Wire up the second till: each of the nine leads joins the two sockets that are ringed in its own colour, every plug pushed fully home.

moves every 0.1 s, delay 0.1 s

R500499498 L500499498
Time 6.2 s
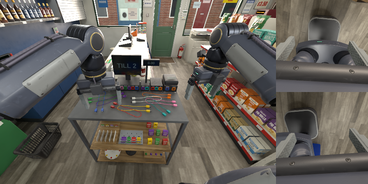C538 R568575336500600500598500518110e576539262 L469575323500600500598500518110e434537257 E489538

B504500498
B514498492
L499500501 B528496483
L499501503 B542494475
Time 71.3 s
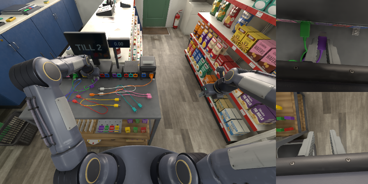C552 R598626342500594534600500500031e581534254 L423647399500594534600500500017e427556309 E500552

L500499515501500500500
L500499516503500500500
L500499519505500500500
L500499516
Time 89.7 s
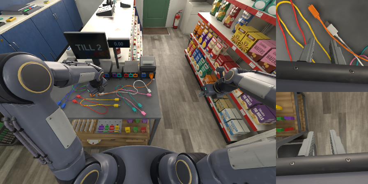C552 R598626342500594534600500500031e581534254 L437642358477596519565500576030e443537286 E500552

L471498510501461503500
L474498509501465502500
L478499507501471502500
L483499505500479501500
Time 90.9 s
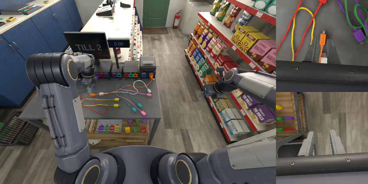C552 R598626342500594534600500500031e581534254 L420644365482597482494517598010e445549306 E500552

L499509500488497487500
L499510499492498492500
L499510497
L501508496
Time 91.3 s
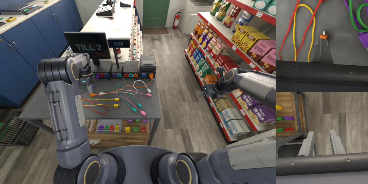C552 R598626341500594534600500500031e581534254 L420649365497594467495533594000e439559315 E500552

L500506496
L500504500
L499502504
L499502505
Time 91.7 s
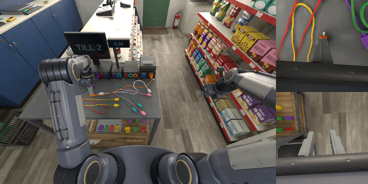C552 R598626342500594534600500500031e581534254 L420651364497595467495532594000e439559316 E500552

L499501505
L499501506
L499502506
L499503505
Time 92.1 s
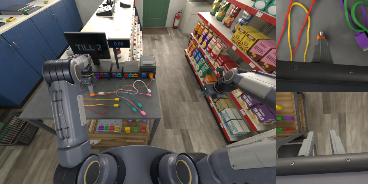C552 R598626342500594534600500500031e581534254 L420651367497594467495533594000e439561318 E500552

L499504504
L499503503
L499501502
L499497501
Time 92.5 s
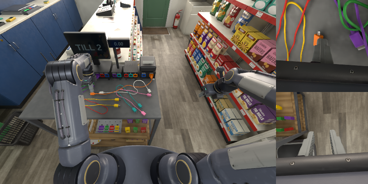C552 R598626342500594534600500500031e581534254 L420652369497594467495533594000e439564319 E500552

L499493501501500501511
L500488499506501506500
L501486497511503511521
L501484495514503514500
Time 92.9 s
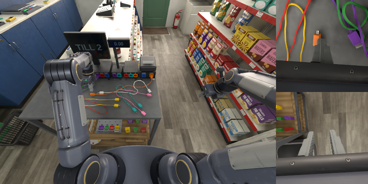C552 R598626341500594534600500500031e581534254 L420648370491596473494527596000e440561317 E500552

L500485495514502514532
L501485496514502514500
L501486496513502513500
L501491497508501508500
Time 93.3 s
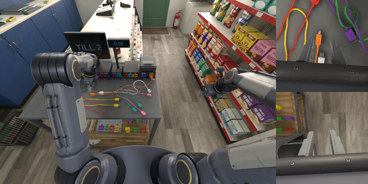C552 R598626342500594534600500500031e581534254 L420642368471595493494505600032e448549306 E500552

hold
hold
L499500499500500500500
hold
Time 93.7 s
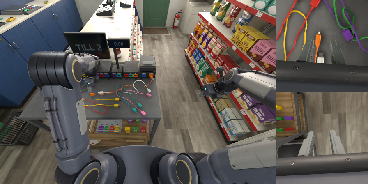C552 R598626342500594534600500500031e581534254 L420641368466594498494500600032e451546302 E500552

L500500498501500499468
L499504497506500495500
L499508495512501490500
L499509494515503488500
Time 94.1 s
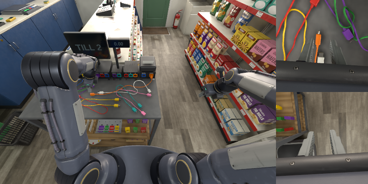C552 R598626342500594534600500500031e581534254 L420642367471595504494494600032e449544301 E500552

L499509494516503488500
L500510494516504487500
L500510495514504488500
L499509498509503493500
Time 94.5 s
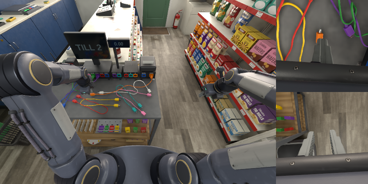C552 R598626342500594534600500500031e581534254 L420646365487596525496475597000e438540291 E500552

L499509501
L500509502
L500507502
L500504498
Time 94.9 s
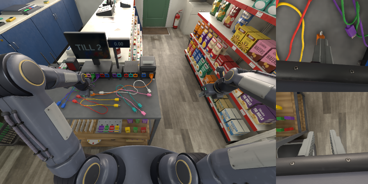C552 R598626342500594534600500500031e581534254 L420651366494594532497467595000e433541291 E500552

L500502495
L500502492
L500502492
L500502492
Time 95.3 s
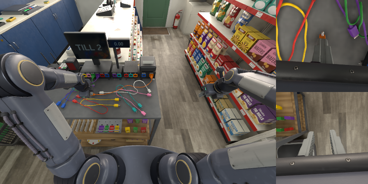C552 R598626342500594534600500500031e581534255 L420651364494594533497467594000e433540290 E500552

L500502492
L500503492
L500504493
L500504494
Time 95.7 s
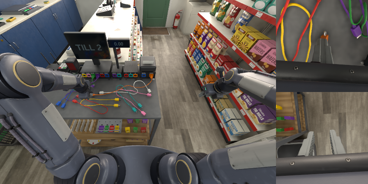C552 R598626342500594534600500500031e581534255 L420651362494594533497467594000e433540289 E500552

L500502494
L500499495
L500494497498499501511
L500489499493498505500
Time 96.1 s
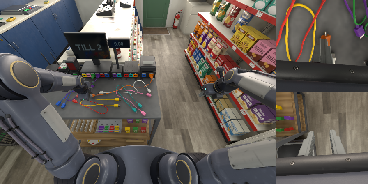C552 R598626342500594534600500500031e581534255 L420651360494594532497468595000e433539287 E500552

L500486501488497510521
L501485503486497512500
L501485503485498513529
L500485503484498513500
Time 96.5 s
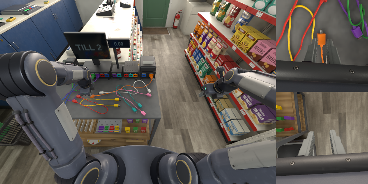C552 R598626342500594534600500500031e581534254 L420646361482597518497481598017e442539291 E500552

L500486503486499512500
L500491501491499508500
hold
hold
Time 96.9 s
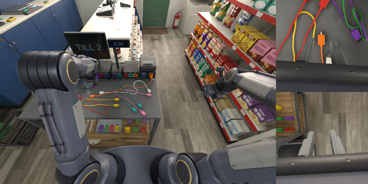C552 R598626342500594534600500500031e581534254 L420641362465594499496500600032e451542298 E500552

hold
L500507500500497500496
L500516500500494500500
L500522499501493500500
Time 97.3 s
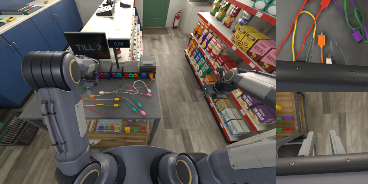C552 R598626342500594534600500500031e581534254 L421642362465594498495500600032e452543299 E500552

L500523498501494500500
L500521499500496499500
L500517500
L499509499
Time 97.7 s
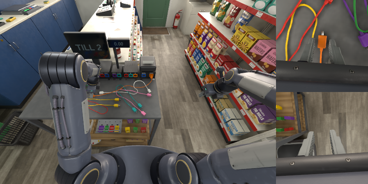C552 R598626342500594534600500500031e581534254 L421652362466594495486500599028e454547305 E500552

hold
L500499499
L500500500500500500472
hold
